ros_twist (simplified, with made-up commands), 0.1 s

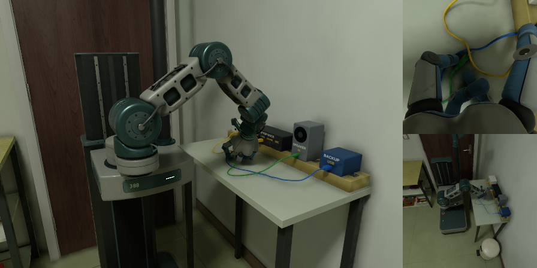R 36 454 6, -56 18 -81, 64 71 -28, 18, tips 0 -45 157, 118 0 143, 0 -8 141, 24 0 98. Base. Camera 893 -165 421, -85 44 -28, 46 89 -1

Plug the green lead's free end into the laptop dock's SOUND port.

twist: {linear: {x: 0.000, y: 0.000, z: 0.000}, angular: {x: 0.00, y: 0.00, z: 0.00}}
gripper: {position: 0.008}
thumb: {thumb_x: 0.000, thumb_y: 0.051, thumb_z: 0.000}
index: {index_x: 0.000, index_y: 0.000, index_z: 0.000}
middle: {middle_x: 0.000, middle_y: 0.000, middle_z: 0.000}
ring: {ring_x: 0.000, ring_y: 0.000, ring_z: 0.000}
cmd_vel: {linear: {x: 0.000, y: 0.000}, angular: {z: 0.00}}
